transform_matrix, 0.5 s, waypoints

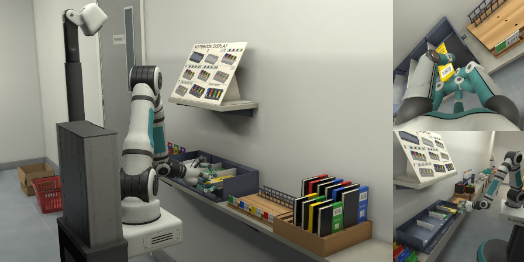R 523 246 91, 91 -11 -39, -39 5 -92, 42, tips 0 -25 147, -14 4 117, 18 25 147, -18 25 147, 20 7 91. Base. Camera -464 -1158 637, 53 82 -19, 84 -55 -2
matrix: -0.122 -0.386 0.914 0.523 -0.993 0.046 -0.113 0.246 0.002 -0.921 -0.389 0.091; gripper: 0.042; thumb: 0.000 -0.025 0.147; index: -0.014 0.004 0.117; middle: 0.018 0.025 0.147; ring: -0.018 0.025 0.147; little: 0.020 0.007 0.091
base: 0.000 0.000 0.000

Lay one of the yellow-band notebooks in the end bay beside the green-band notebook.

matrix: -0.122 -0.384 0.915 0.565 -0.993 0.046 -0.113 0.245 0.001 -0.922 -0.387 0.091; gripper: 0.041; thumb: 0.000 -0.024 0.147; index: -0.017 0.006 0.112; middle: 0.018 0.025 0.146; ring: -0.019 0.023 0.147; little: 0.020 0.007 0.094
